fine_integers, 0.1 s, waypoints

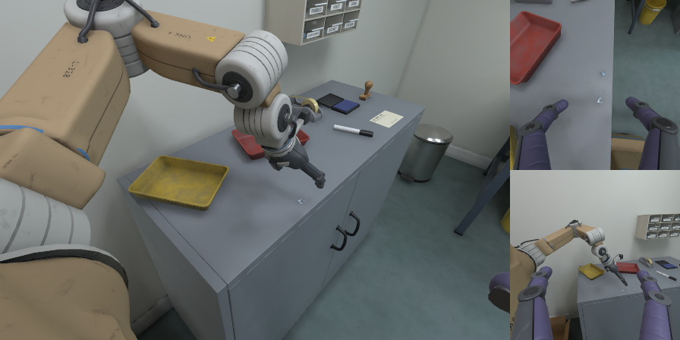R 278 4 353, 15 99 -7, 98 -15 -8, 126, tips 0 -74 146, 0 74 147. L 473 312 98, 55 6 -83, 12 -99 1, 88, tips 0 55 146, 0 -49 147. Camera 91 61 467, 55 55 -63, 71 -71 0
27815,354,35296,-14101,-11171,-12220,12610,0,-7437,14613,0,7361,14675,47282,31192,9847,-29723,-1784,-9058,8821,0,5548,14643,0,-4933,14684

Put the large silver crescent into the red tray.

27785,365,35313,-14090,-11178,-12223,12610,0,-7436,14613,0,7360,14675,50823,30485,6847,-29985,-1326,-9072,6427,0,4511,14563,0,-3292,13318
